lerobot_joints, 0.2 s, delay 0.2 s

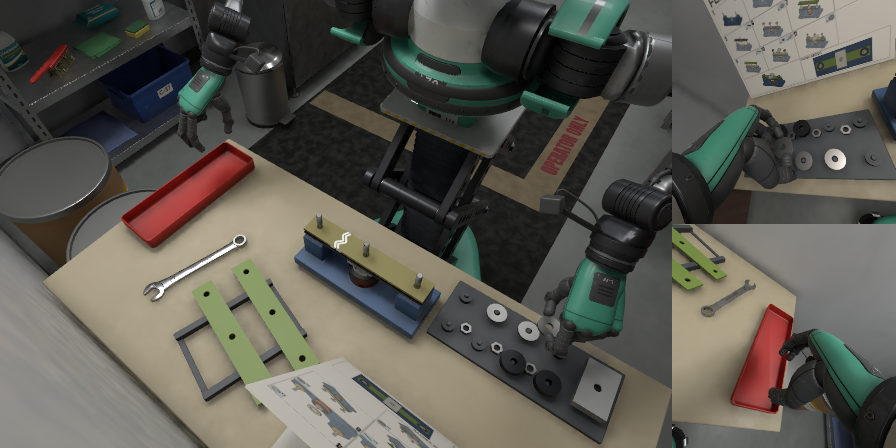R joints 89 102 -81 140 -118 66 -123, 400 -339 954, 0 1 -100, 98 -20 0, 54, tips 14 12 124, 24 82 125, 6 82 126, -10 40 66, -21 39 60. L joints 108 114 -106 140 57 -58 59, 381 369 918, 6 -16 -99, -93 -36 0, 15, tips 17 -25 107, 17 -67 109, 6 -45 63, -10 -43 56, -22 -41 51. Torso joints 229. Base. Camera 772 282 1542, -46 -38 -80, -60 80 -3
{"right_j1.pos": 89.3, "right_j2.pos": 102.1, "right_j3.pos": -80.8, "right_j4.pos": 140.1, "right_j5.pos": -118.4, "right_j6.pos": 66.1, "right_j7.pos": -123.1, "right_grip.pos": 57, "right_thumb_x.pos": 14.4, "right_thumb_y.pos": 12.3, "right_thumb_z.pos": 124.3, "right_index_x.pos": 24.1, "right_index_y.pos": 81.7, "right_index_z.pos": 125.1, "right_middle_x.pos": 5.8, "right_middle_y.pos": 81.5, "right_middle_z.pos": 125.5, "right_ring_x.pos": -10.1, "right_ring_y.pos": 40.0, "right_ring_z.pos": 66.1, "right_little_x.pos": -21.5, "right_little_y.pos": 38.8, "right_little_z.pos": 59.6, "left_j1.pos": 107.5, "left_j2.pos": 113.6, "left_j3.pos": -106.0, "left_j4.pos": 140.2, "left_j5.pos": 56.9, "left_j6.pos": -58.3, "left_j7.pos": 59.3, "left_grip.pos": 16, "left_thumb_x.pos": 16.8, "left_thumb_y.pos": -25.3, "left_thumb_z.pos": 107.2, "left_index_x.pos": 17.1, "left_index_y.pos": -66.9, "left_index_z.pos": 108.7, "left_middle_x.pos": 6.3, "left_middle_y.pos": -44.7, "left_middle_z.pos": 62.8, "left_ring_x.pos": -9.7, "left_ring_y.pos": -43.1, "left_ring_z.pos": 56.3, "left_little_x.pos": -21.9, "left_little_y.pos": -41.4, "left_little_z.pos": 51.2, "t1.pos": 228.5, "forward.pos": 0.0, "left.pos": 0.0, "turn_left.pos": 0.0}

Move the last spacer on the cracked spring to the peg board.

{"right_j1.pos": 89.3, "right_j2.pos": 102.2, "right_j3.pos": -80.8, "right_j4.pos": 140.2, "right_j5.pos": -118.3, "right_j6.pos": 66.0, "right_j7.pos": -123.2, "right_grip.pos": 57, "right_thumb_x.pos": 14.5, "right_thumb_y.pos": 11.7, "right_thumb_z.pos": 124.4, "right_index_x.pos": 24.1, "right_index_y.pos": 82.0, "right_index_z.pos": 126.0, "right_middle_x.pos": 5.8, "right_middle_y.pos": 81.6, "right_middle_z.pos": 125.5, "right_ring_x.pos": -10.1, "right_ring_y.pos": 39.9, "right_ring_z.pos": 66.0, "right_little_x.pos": -20.7, "right_little_y.pos": 38.9, "right_little_z.pos": 59.6, "left_j1.pos": 103.9, "left_j2.pos": 117.2, "left_j3.pos": -111.8, "left_j4.pos": 134.1, "left_j5.pos": 54.4, "left_j6.pos": -47.1, "left_j7.pos": 51.7, "left_grip.pos": 0, "left_thumb_x.pos": 17.2, "left_thumb_y.pos": -36.3, "left_thumb_z.pos": 103.0, "left_index_x.pos": 18.5, "left_index_y.pos": -56.1, "left_index_z.pos": 104.1, "left_middle_x.pos": 6.3, "left_middle_y.pos": -44.7, "left_middle_z.pos": 62.7, "left_ring_x.pos": -9.8, "left_ring_y.pos": -43.3, "left_ring_z.pos": 56.2, "left_little_x.pos": -21.4, "left_little_y.pos": -41.7, "left_little_z.pos": 50.7, "t1.pos": 227.9, "forward.pos": 0.1, "left.pos": -0.1, "turn_left.pos": 0.0}
